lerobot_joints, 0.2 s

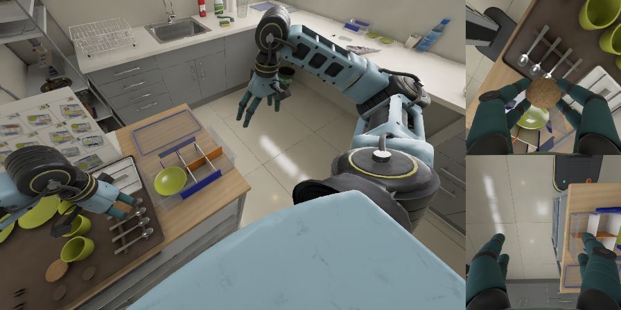R joints 62 75 -45 118 -88 109 130, 399 -331 231, 0 0 -100, 0 100 0, 112, tips 19 -66 131, 19 66 131, -19 66 131, -19 -66 131. L joints 76 52 -81 123 -98 93 109, 389 159 126, 0 1 -100, 77 63 0, 38, tips 19 27 130, 19 -27 131, -19 -27 131, -19 27 131. Torso joints 710. Base. Camera 112 -40 578, 46 -31 -83, -55 -83 0
{"right_j1.pos": 61.7, "right_j2.pos": 75.0, "right_j3.pos": -45.0, "right_j4.pos": 117.9, "right_j5.pos": -88.2, "right_j6.pos": 108.8, "right_j7.pos": 130.4, "right_grip.pos": 100, "right_thumb_x.pos": 18.6, "right_thumb_y.pos": -65.9, "right_thumb_z.pos": 131.2, "right_index_x.pos": 18.6, "right_index_y.pos": 65.7, "right_index_z.pos": 131.2, "right_middle_x.pos": -18.6, "right_middle_y.pos": 65.7, "right_middle_z.pos": 131.2, "right_ring_x.pos": -18.6, "right_ring_y.pos": -65.7, "right_ring_z.pos": 131.2, "left_j1.pos": 75.9, "left_j2.pos": 51.9, "left_j3.pos": -81.1, "left_j4.pos": 122.7, "left_j5.pos": -98.5, "left_j6.pos": 93.1, "left_j7.pos": 109.3, "left_grip.pos": 34, "left_thumb_x.pos": 18.9, "left_thumb_y.pos": 27.0, "left_thumb_z.pos": 130.2, "left_index_x.pos": 18.6, "left_index_y.pos": -27.0, "left_index_z.pos": 130.8, "left_middle_x.pos": -18.6, "left_middle_y.pos": -27.1, "left_middle_z.pos": 130.8, "left_ring_x.pos": -18.6, "left_ring_y.pos": 27.3, "left_ring_z.pos": 130.9, "t1.pos": 710.5, "forward.pos": 0.0, "left.pos": 0.0, "turn_left.pos": 0.0}

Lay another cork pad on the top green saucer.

{"right_j1.pos": 61.7, "right_j2.pos": 75.1, "right_j3.pos": -45.0, "right_j4.pos": 117.9, "right_j5.pos": -88.0, "right_j6.pos": 108.7, "right_j7.pos": 130.4, "right_grip.pos": 100, "right_thumb_x.pos": 18.6, "right_thumb_y.pos": -65.8, "right_thumb_z.pos": 131.2, "right_index_x.pos": 18.6, "right_index_y.pos": 65.7, "right_index_z.pos": 131.2, "right_middle_x.pos": -18.6, "right_middle_y.pos": 65.7, "right_middle_z.pos": 131.2, "right_ring_x.pos": -18.6, "right_ring_y.pos": -65.7, "right_ring_z.pos": 131.2, "left_j1.pos": 78.5, "left_j2.pos": 38.1, "left_j3.pos": -83.0, "left_j4.pos": 112.5, "left_j5.pos": -98.8, "left_j6.pos": 93.3, "left_j7.pos": 97.0, "left_grip.pos": 21, "left_thumb_x.pos": 18.7, "left_thumb_y.pos": 21.2, "left_thumb_z.pos": 128.8, "left_index_x.pos": 18.6, "left_index_y.pos": -15.6, "left_index_z.pos": 128.1, "left_middle_x.pos": -18.6, "left_middle_y.pos": -15.8, "left_middle_z.pos": 128.1, "left_ring_x.pos": -18.6, "left_ring_y.pos": 15.5, "left_ring_z.pos": 128.1, "t1.pos": 710.4, "forward.pos": 0.0, "left.pos": 0.1, "turn_left.pos": 0.0}
